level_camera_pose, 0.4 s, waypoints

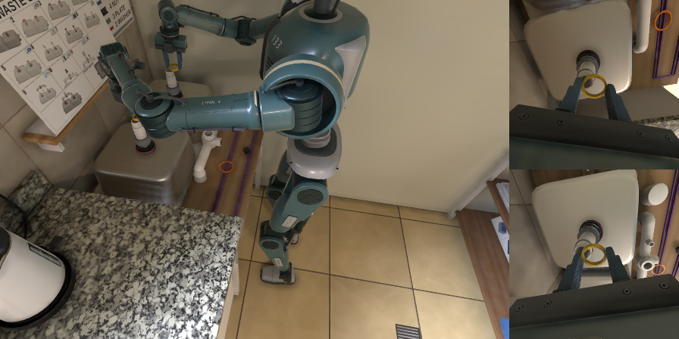R -312 630 1072, -9 100 3, 99 9 -6, 38. L -375 626 757, 1 100 1, 84 -1 -54, 38. Base. Camera 927, 2 77 64, 100 -2 0
R422657518491600503599509494038 L406657439501600501584499446038 B500500500

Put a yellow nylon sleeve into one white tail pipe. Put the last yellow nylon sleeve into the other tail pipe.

R416658519501600499600499503026 L403658440500600501584500446026
